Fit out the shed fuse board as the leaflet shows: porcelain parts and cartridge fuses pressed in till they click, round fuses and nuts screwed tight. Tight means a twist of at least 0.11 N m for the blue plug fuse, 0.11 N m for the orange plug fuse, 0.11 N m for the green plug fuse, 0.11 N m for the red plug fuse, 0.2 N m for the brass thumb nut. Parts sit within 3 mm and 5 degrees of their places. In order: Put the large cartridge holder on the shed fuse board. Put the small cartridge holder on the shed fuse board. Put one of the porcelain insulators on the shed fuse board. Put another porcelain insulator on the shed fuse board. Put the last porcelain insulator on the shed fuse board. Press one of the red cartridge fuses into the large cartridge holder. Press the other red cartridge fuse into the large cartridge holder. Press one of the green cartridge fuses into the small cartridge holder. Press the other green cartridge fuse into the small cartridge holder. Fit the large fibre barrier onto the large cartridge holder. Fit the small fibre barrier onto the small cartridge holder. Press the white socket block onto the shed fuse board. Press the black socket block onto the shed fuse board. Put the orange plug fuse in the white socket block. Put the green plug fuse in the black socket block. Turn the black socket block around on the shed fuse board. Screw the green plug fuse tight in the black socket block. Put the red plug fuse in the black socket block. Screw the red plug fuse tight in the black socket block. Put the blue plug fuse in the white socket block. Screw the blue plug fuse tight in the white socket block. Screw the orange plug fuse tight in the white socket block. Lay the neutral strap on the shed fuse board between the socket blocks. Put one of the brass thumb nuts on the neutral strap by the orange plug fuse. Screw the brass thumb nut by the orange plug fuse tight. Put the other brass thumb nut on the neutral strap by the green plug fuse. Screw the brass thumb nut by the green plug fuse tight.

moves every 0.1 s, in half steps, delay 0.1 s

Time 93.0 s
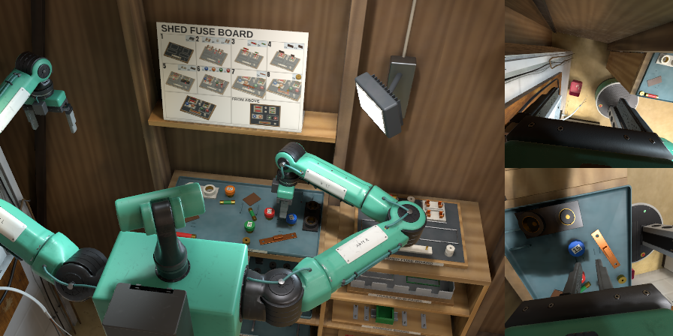C544 R518829540492599488482486403025e597786491 L350764566501600500599499486110e309747491

R417494493493500499500
R412492492493500501500
R407494489493500501500
R402494488493500499500
R392494486493500499500
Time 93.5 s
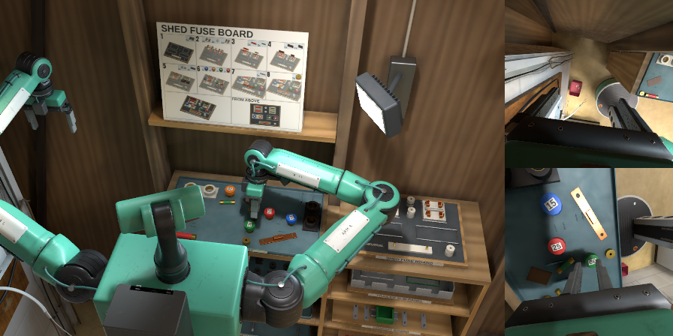C544 R495828538493598481482480404025e582784508 L350764566501600500599499486110e309748492

R384494484493500499500
R378494481493500501500e401492563
R378496478493500501500
R384500475494500500500
R390508475494500500500
